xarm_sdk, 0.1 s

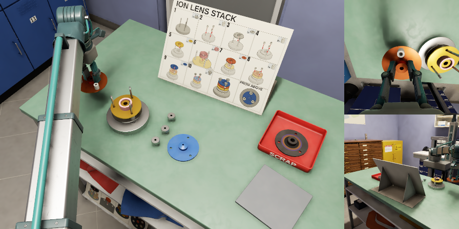R 725 529 128, 0 0 -100, 13 -99 0, 29. Camera 273 -124 845, 50 36 -78, 55 -83 -3
arm.set_servo_cartesian([724.6, 529.1, 127.6, -179.9, -0.2, 7.5])
arm.set_gripper_position(260)

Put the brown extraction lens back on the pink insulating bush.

arm.set_servo_cartesian([724.6, 513.8, 189.6, -179.9, -0.1, 7.5])
arm.set_gripper_position(0)
